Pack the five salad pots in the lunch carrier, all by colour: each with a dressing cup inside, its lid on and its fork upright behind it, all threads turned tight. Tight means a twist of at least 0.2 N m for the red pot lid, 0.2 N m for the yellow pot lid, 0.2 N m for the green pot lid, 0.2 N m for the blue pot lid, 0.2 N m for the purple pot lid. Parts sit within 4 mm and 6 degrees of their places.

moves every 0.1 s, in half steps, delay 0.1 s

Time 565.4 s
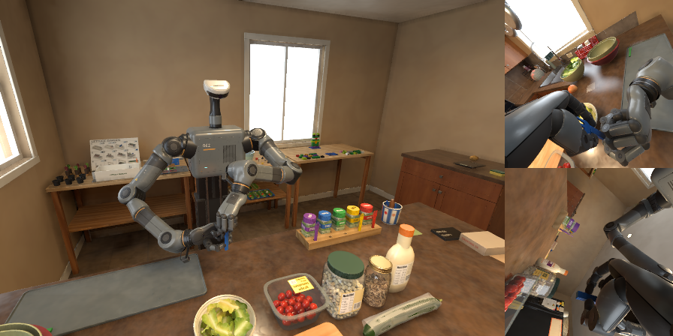C519 R480630433578499438560471575001t517533607i525556609m506545564r486543557e366618502 L481618434500600500544500590001t517467624i525442625m506457574r487460567e547594522

Lt501496499i500504498m500500499r500500499
Lt501492497i499508496m500500497r500500497
Li499508497
Lt501492498m500500497r500500497
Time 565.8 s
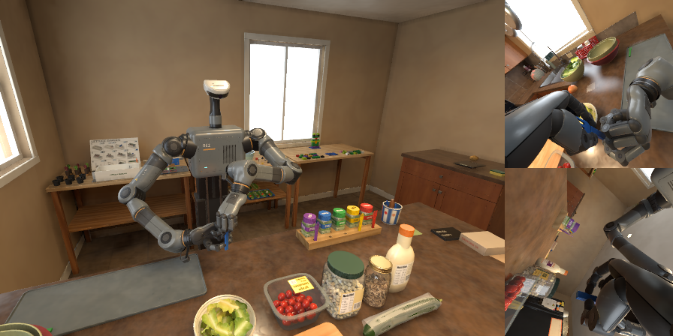C519 R480630433578499438560471575001t517533607i525556609m506545564r486543557e366618502 L481618434500600500544500590000t516466623i524443624m506457573r487460565e547594522

Lm500500497r500500497
Rt501503499i500496498 Lt502491498i499510497m500500497r500500497
Rt500501500i500499499 Lt502486495i499515494m500500497r500500497
Rt500499500i500501500 Lt503485495m500500497r500500497
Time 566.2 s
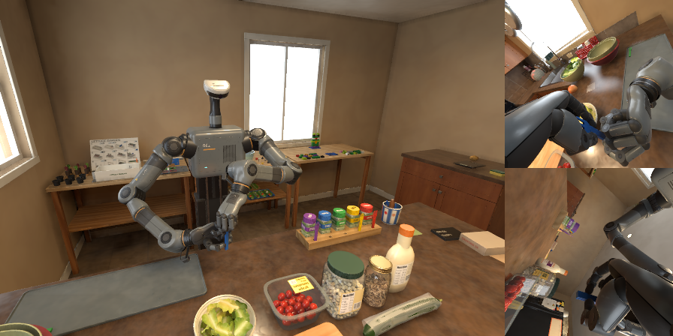C519 R480630434578499438560471575001t517533607i525556609m506545564r486543557e366618502 L481618434500600500544500590000t516465623i524443625m506457569r487460561e547594522

Rt500498500i500501500 Li499516494m500500497
Rt500498500i500502500 Lm500500497r500499498
Rt500497500i500502500 Lr500499498
Rt500494500i501507499m500500502r500499501
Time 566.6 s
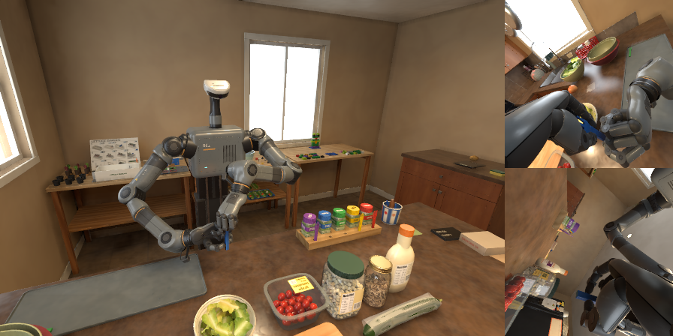C519 R480630434578499438560471575005t517531607i525559610m506545564r486543557e366618502 L481618434500600500544500590000t515465623i524443625m506456565r487459558e547594522

Ri501510499m500499506r500499505 Lt504485495m500499498r500499499
Rt501498500i501508499m500500506r500498506
Ri500503500m500500506r500498506
Rm500500506r500499505
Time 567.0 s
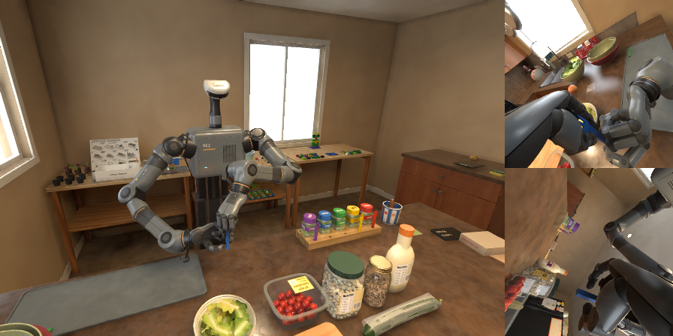C519 R480630433578499438560471575013t517526607i526568609m506544569r487541562e366618502 L481618434500600500544500590000t515464623i524444625m506456563r487458557e547594522

R497500503
R493500506i500499500
R483500515m500500501r500500501
R470500525
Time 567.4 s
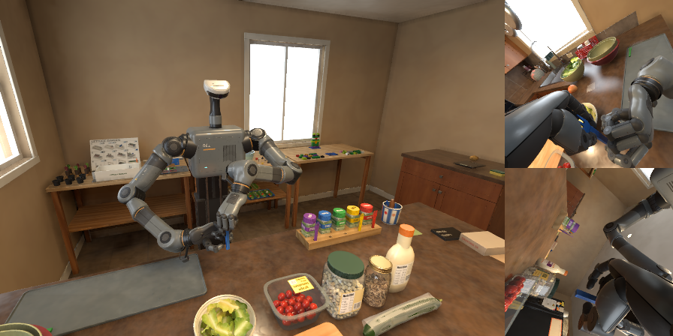C519 R479630434578499438560471575012t518527607i526567609m506544574r487540566e365617503 L481618434500600500544500590000t515464623i524444625m506456563r487458557e547594522

R460500534
R450500533501502503500 L505498504
R433500510505512509500 L530498517500502500500
R417496481510524513500e446462543 L561498531501504498500
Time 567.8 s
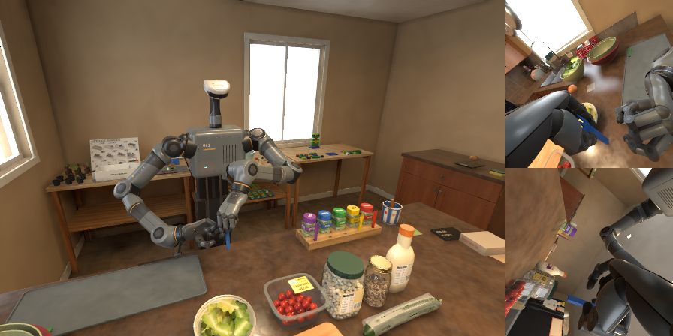C519 R470631440577501436561472574012t518527607i526566609m506544575r487540566e358615510 L482617434500600500545500589000t515464623i524444625m506456563r487458557e547594522

R400496464516536519500 L593498547501506498500
R390496457521542522500 L614496555500510500500
R383494454526548521500 L622496561502512501500t506485495i499516493r500499499
R380494451530552521500 L623494563503512499500
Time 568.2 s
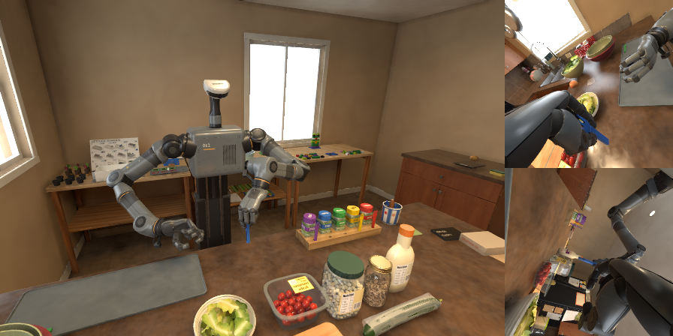C519 R447630431556520420582474551012t518527607i526566609m506544575r487540566e346606519 L502617445500600500550500587000t515464623i524444625m506456563r487458557e560596534

R380496449536556519500 L621494563501512498500
R381496447539560516500 L622496561501514498500
R381494447544564514500 L622496561503514499500
R380494445546566508500 L624496561503514499500
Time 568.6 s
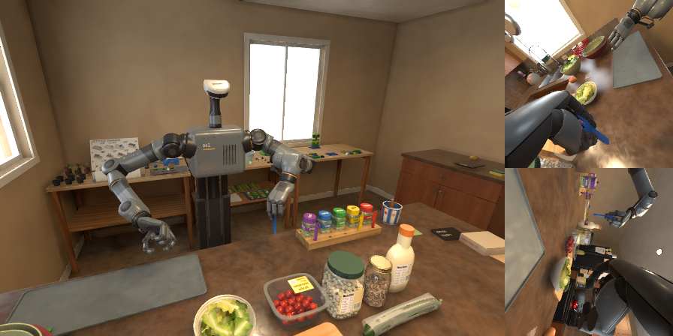C519 R421630420516548414598480507012t518527607i526566609m506544575r487540566e338594527 L528616459502600500557499582000t516465623i524444625m506456563r486457556e572594554

R379494442549568501500 L624496561503516499500
R377494441551570493500 L624496561503516499500
R378496439548570487500e503418451 L622496561503514499500
R376496439546570482500e512424449 L622496561503514499500e512470561
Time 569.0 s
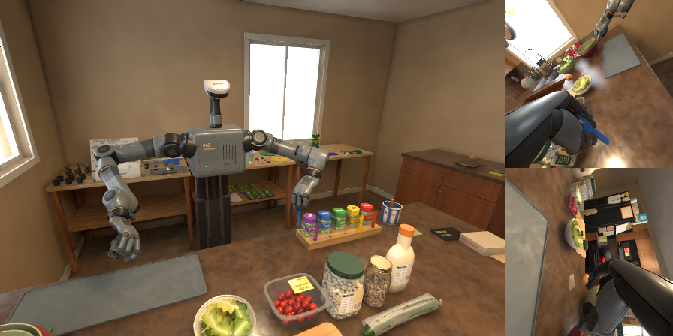C519 R394630408479576438588487454012t518527607i526566609m506544575r487540566e335577521 L554615472502600501566498575000t516465623i524444625m506456563r486457556e578588572

R374496438542566476500e519430447 L624498561500514500500
R368492437537564474500e520458452 L622502561500512500500
R365494439529562471500 L609524555503510499500
R371494441524556469500 L593544547503510499500
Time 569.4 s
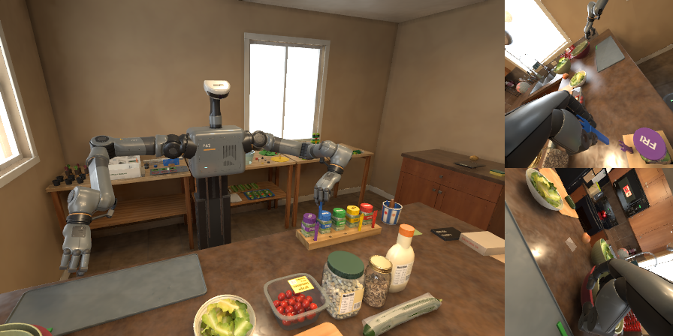C519 R363629395475594479550495413012t518527607i526566609m506544575r487540566e339565508 L582616487503600500573497568000t516465623i524444625m506456563r486457556e580583585

R377508448519550469500 L568576534503510499500
R389518450516544472500 L547594522501508498500
R416544462512538475500 L526590511
R446570474507534477500 L511572505
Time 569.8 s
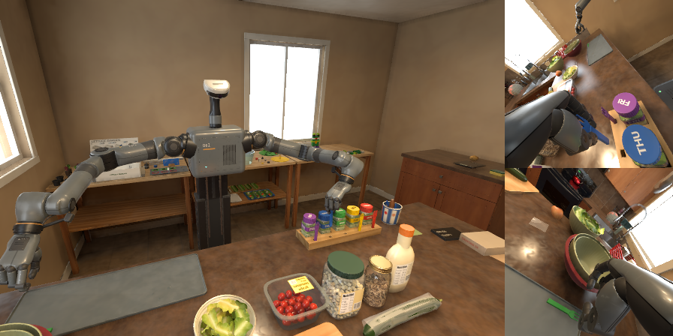C519 R341634385492600498518499402012t518527607i526566609m506544575r487540566e346577498 L593634493503600501577497564000t516465623i524444625m506456563r486457556e578588586

R470600488504526484500 L502540501
R487616495501516492500 L499514502
R498608499
R501584498
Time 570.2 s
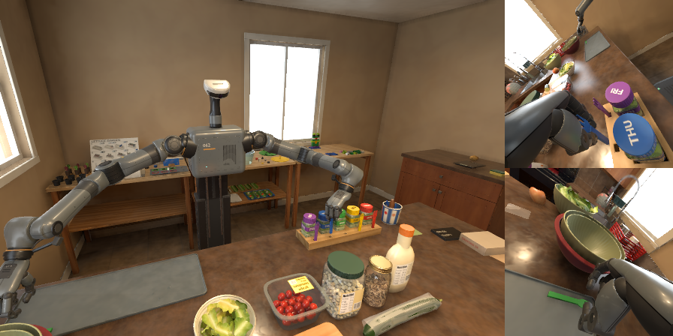C519 R337653384500600501505501400012t518527607i526566609m506544575r487540566e351586494 L593639493504600501577497564000t516465623i524444625m506456563r486457556e577590586

R501546498
hold
R502498501500500500500
hold
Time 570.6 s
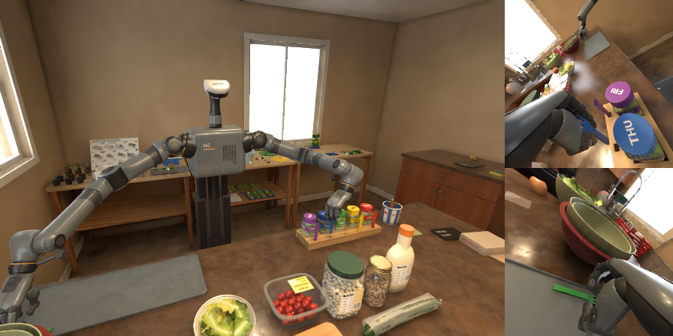C519 R337661383500600501505501400012t518527607i526566609m506544575r487540566e356592491 L593639493504600501577496564000t516465623i524444625m506456563r486457556e577590586

hold
R498500499
hold
R500514500 L503504503501500503500
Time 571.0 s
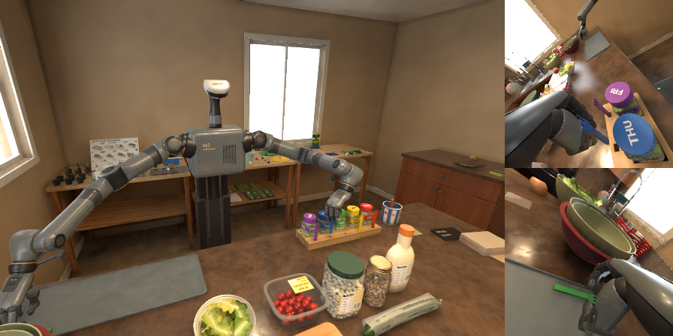C519 R337661384500600501505501400012t518527607i526566609m506544575r487540566e356592491 L593639493504600501577496564000t516465623i524444625m506456563r486457556e577590586

R498536499 L511512511503502508500
R498550499498502499500 L514520512504502510500
R498550499 L513528510503502510500
R498536504 L509528506502502505500
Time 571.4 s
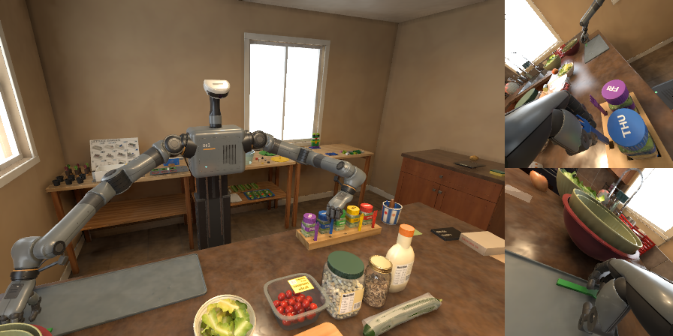C519 R337669384501600500504500400012t518527607i526566609m506544575r487540566e359595489 L595642495499600503578499563000t516465623i524444625m506456563r486457556e577591585

R496516509 L504516502
R493508517 L498508499
R491508518502500501500 L495508496
R491508518 L496510494
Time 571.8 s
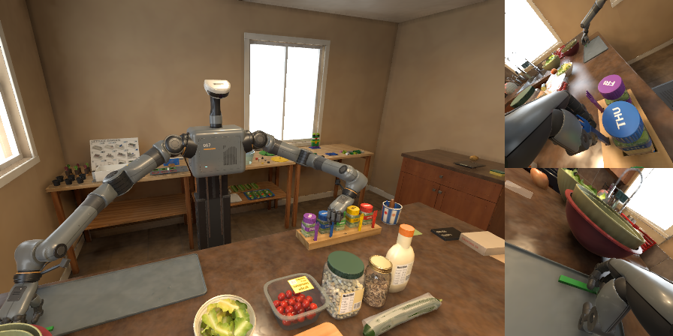C519 R336671386500600499504499400012t518527607i526566608m506544575r487540566e359596490 L596646496497600504578500563000t516465623i524444625m506456563r486457556e577593583

R492508519i500501502 L498512495
R494508519 L499510497
R494508519 L500504500
R492510520i500500502
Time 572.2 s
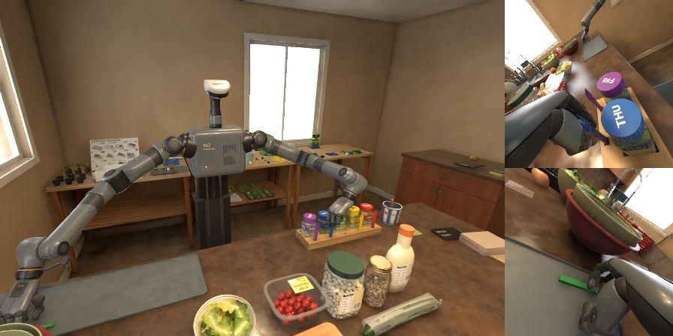C519 R335671389500600499504499400012t518527607i526566608m506544575r487540566e355596494 L596648495497600504578500562000t516465623i524444625m506456563r486457556e576594582

R492510519
R495500513e481488514
R499484508i500502502
R510474502502498501500
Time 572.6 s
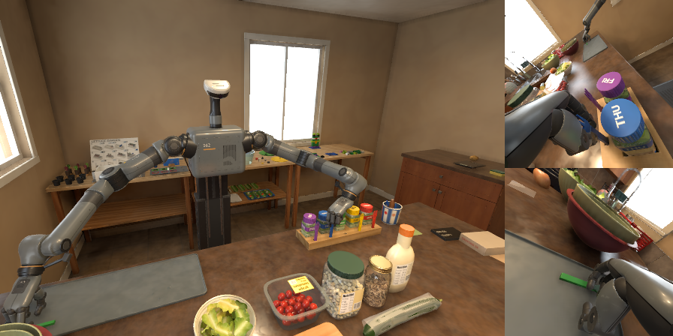C519 R334670391500600499504499400012t518527607i526566610m506544575r487540566e352595497 L596648495497600504578500562000t516465623i524444625m506456563r486457556e576594582

R528472496502494501500i500500499
R539478494500494500500
R544486492500494500500
R535492493
